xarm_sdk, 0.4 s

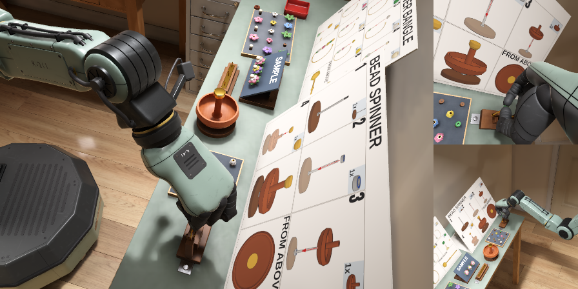R 664 -350 93, -1 1 -100, 74 -68 -2, 0, tips 22 44 129, 25 67 131, 8 53 81, -14 50 72. Camera 641 -599 598, 9 60 -80, 100 -4 8
arm.set_servo_cartesian([663.7, -350.4, 93.4, -179.1, 0.2, 47.5])
arm.set_gripper_position(0)
arm.move_thumb(22.4, 43.8, 128.6)
arm.move_index(24.7, 67.0, 131.0)
arm.move_middle(8.1, 52.7, 80.9)
arm.move_ring(-13.6, 49.6, 71.8)

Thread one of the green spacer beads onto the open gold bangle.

arm.set_servo_cartesian([663.6, -350.5, 90.7, -179.1, 0.2, 47.4])
arm.move_thumb(22.4, 42.8, 128.6)
arm.move_index(24.7, 68.0, 131.0)
arm.move_middle(8.1, 52.6, 80.1)
arm.move_ring(-13.6, 49.6, 71.0)
